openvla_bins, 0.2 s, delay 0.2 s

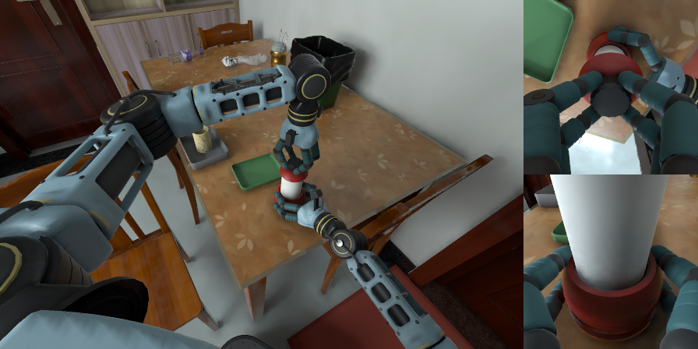R 84 59 676, -53 -45 72, 84 -40 36, 67, tips 19 -40 131, 19 43 131, -19 51 131, -19 -49 131. L 85 -28 578, 1 67 74, 79 45 -42, 14, tips 19 15 130, 19 -16 130, -19 -15 130, -19 16 130. Base. Head 26 48. Camera 578, 0 -67 -74

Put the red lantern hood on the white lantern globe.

128 128 128 128 128 128 119 128 128 128 128 128 128 128 128 128 128 128 128 128 128 128 128 184 191 0 128 128 128 128 127 128 128 128 128 128 128 128 128 128 128 128 128
